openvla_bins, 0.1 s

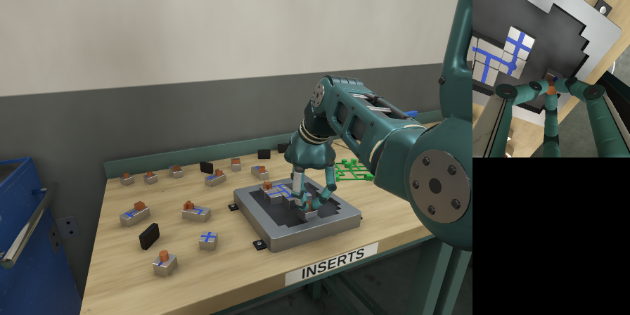R 154 96 573, 6 93 36, 33 32 -89, 10, tips 0 -13 151, 12 7 152, -11 6 151. Base. Camera 366, -5 -93 -36

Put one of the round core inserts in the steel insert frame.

128 128 128 128 128 128 12 128 128 128 128 128 128 128 129 128 128 128 128
